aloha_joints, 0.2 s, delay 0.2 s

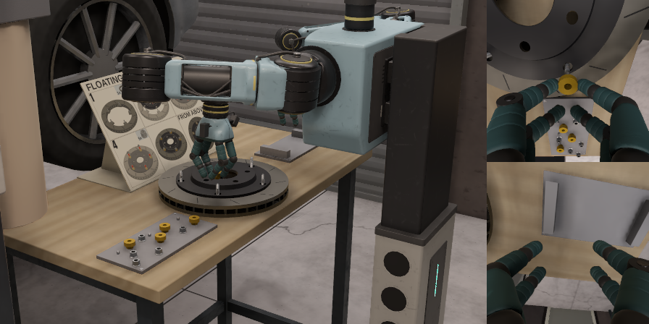R joints 92 78 -99 119 -90 89 -58, 382 -324 968, -10 -2 -99, 17 -99 0, 59, tips 19 -37 131, 19 38 131, -19 37 131, -19 -37 131. L joints 95 39 -105 125 86 -84 86, 350 116 949, 0 11 -99, -100 1 0, 19, tips 19 18 131, 19 -18 131, -19 -11 129, -19 11 129. Torso joints 734. Base. Camera -565 1375 1546, 52 -78 -35, -84 -55 0
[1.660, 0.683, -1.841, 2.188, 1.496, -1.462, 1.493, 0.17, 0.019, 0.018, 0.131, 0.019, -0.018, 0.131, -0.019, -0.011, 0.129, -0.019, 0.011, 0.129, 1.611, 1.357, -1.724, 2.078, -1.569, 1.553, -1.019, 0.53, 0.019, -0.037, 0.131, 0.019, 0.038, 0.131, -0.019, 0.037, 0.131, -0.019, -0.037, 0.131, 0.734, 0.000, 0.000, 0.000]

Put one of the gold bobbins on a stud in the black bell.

[1.629, 0.662, -1.861, 2.169, 1.457, -1.440, 1.500, 0.04, 0.019, 0.015, 0.130, 0.019, -0.013, 0.129, -0.019, -0.013, 0.129, -0.019, 0.013, 0.129, 1.611, 1.357, -1.724, 2.079, -1.569, 1.553, -1.018, 0.52, 0.019, -0.037, 0.131, 0.019, 0.038, 0.131, -0.019, 0.038, 0.131, -0.019, -0.037, 0.131, 0.734, 0.000, 0.000, 0.000]
